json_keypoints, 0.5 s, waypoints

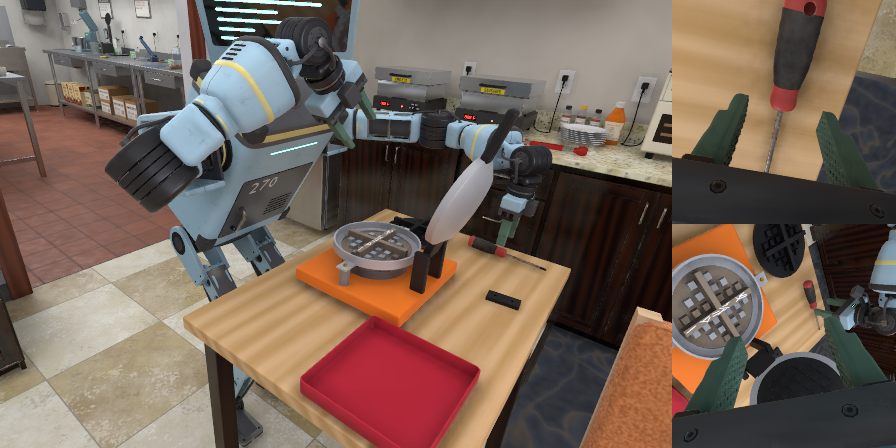R 423 -81 350, 12 66 -74, 13 73 67, 64. L 664 279 60, -6 0 -100, 3 100 0, 57. Base. Camera 877 -756 520, -54 73 -42, 79 61 5
{"right": {"points": [408.2, -161.1, 438.6, 417.8, -111.9, 321.8, 428.4, -51.0, 378.3]}, "left": {"points": [670.8, 279.5, 179.9, 665.4, 317.9, 59.9, 662.9, 241.0, 60.1]}, "base": [0.0, 0.0, 0.000]}

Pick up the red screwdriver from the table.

{"right": {"points": [408.1, -161.3, 438.5, 417.7, -112.1, 321.7, 428.3, -51.2, 378.2]}, "left": {"points": [668.4, 280.9, 170.1, 663.0, 314.6, 49.8, 661.7, 244.4, 50.7]}, "base": [-0.1, 0.2, 0.000]}
